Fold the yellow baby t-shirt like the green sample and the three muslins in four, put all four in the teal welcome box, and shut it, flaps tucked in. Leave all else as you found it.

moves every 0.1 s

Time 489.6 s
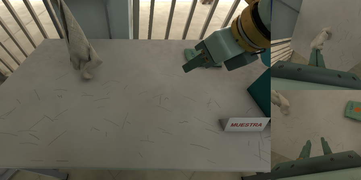C550 R535552314475585546588500548034e618510269 L438524360494596528526529408002e408511293 E500550

R487496502506495504500 L518475485504487491500
R486496502506495503500 L518478485504487491500
R486495501506495503500 L517480485503487492500
R487496501506496504500 L517482486502486492500
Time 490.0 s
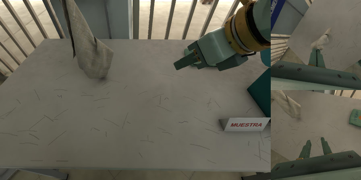C550 R529550315467580551584500555034e617511271 L446515354500594533548529417002e407504290 E500550

R488496501505496504500 L517484487501485493500
R488496502505496504500 L517486487501485494500
R487496502505496504500 L517486487500485494500
R487496501504496504500 L517486487500485494500
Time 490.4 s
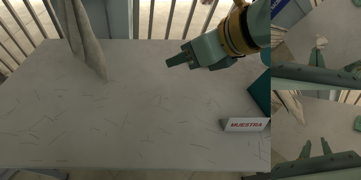C550 R523549316460574554581501559034e616512272 L453509348501594534568524431002e409496287 E500550

R487496501504496504500 L517487488500485495500
R487496501505496504500 L517488488500485495500
R487497502505496504500e498501503 L518488488500485494500
R487497502504496504500 L518489488500485494500
